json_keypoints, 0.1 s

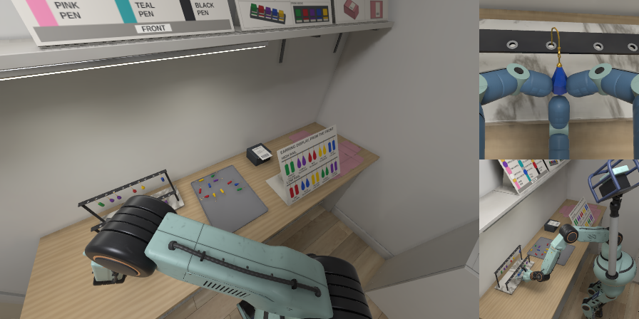R 557 402 64, 89 -8 -45, -27 -89 -36, 12, tips 0 -15 132, 13 7 132, -11 6 131. Base. Camera 42 167 739, 61 -38 -70, -53 -85 0
{"arm": {"points": [450.9, 411.8, 118.5, 561.7, 416.0, 69.8, 553.1, 387.5, 58.4], "thumb": [0.0, -14.7, 132.4], "index": [12.8, 7.4, 132.3], "middle": [-10.7, 6.1, 130.7]}, "base": [0.0, 0.0, 0.000]}

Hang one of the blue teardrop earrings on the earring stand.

{"arm": {"points": [448.7, 412.0, 114.5, 559.0, 415.0, 65.3, 551.3, 389.0, 54.9], "thumb": [0.0, -12.9, 131.3], "index": [11.1, 5.5, 131.2], "middle": [-10.6, 5.9, 130.5]}, "base": [0.1, 0.0, 0.000]}
